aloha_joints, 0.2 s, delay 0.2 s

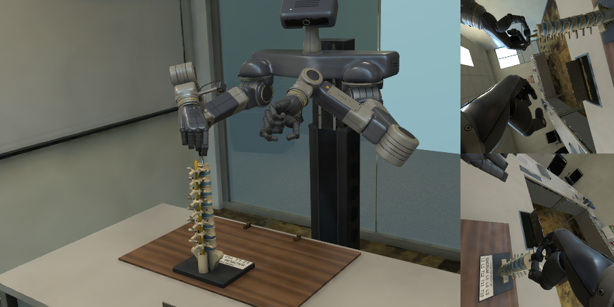R joints 3 86 -39 51 61 -88 -17, 636 2 359, 0 0 -100, 61 79 0, 7, tips 19 31 107, 18 62 109, 6 45 63, -10 43 56, -22 42 51. L joints 41 78 -58 116 29 -93 -17, 548 212 405, 61 61 -50, -71 70 0, 10, tips 18 -29 107, 17 -65 108, 6 -43 74, -10 -40 66, -21 -39 60. Torso joints 557. Base. Camera 1765 1023 780, -75 -61 -27, -62 78 -6
[0.714, 1.354, -1.006, 2.033, 0.511, -1.623, -0.299, 0.10, 0.018, -0.029, 0.107, 0.017, -0.065, 0.108, 0.006, -0.043, 0.074, -0.010, -0.040, 0.066, -0.021, -0.039, 0.060, 0.058, 1.494, -0.679, 0.884, 1.056, -1.537, -0.295, 0.07, 0.019, 0.031, 0.107, 0.018, 0.062, 0.109, 0.006, 0.045, 0.063, -0.010, 0.043, 0.056, -0.022, 0.042, 0.051, 0.557, 0.000, 0.000, 0.000]

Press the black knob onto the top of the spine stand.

[0.714, 1.354, -1.006, 2.033, 0.511, -1.623, -0.298, 0.11, 0.018, -0.029, 0.107, 0.018, -0.065, 0.108, 0.006, -0.044, 0.073, -0.010, -0.040, 0.065, -0.021, -0.039, 0.060, 0.062, 1.479, -0.681, 0.891, 1.053, -1.530, -0.298, 0.00, 0.020, 0.056, 0.090, 0.024, 0.035, 0.089, 0.006, 0.045, 0.063, -0.010, 0.044, 0.055, -0.022, 0.042, 0.051, 0.557, 0.000, 0.000, 0.000]
